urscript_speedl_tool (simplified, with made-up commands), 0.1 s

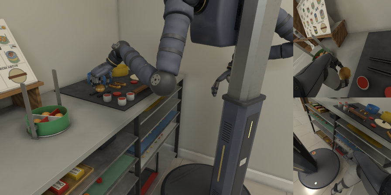R 458 443 1129, 15 92 -36, -97 21 12, 96, tips 15 -12 123, 21 106 124, 4 106 125, -13 107 122, -28 104 102. L -227 346 965, -8 98 17, 95 3 30, 24, tips 15 -19 125, 15 -71 125, 7 -45 67, -10 -41 59, -22 -41 53. Base. Camera 1253, 0 39 92, 100 0 0

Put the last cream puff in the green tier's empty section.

right: speedl(in_tool([0.000, 0.000, 0.000, 0.00, 0.00, 0.00]), a=5)
right: rq_move(0)
right: set_thumb([0.000, 0.000, 0.000])
right: set_index([0.000, 0.000, 0.000])
right: set_middle([0.000, 0.000, 0.000])
right: set_ring([0.000, 0.000, 0.000])
right: set_little([0.000, 0.000, 0.000])
left: speedl(in_tool([-0.140, -0.177, -0.036, 0.11, 0.02, -0.21]), a=5)
left: rq_move(231)
left: set_thumb([0.000, 0.000, 0.000])
left: set_index([0.000, 0.000, 0.000])
left: set_middle([0.000, 0.000, 0.000])
left: set_ring([0.000, 0.000, 0.000])
left: set_little([0.000, 0.000, 0.000])
set_base([0.000, 0.000, 0.00])
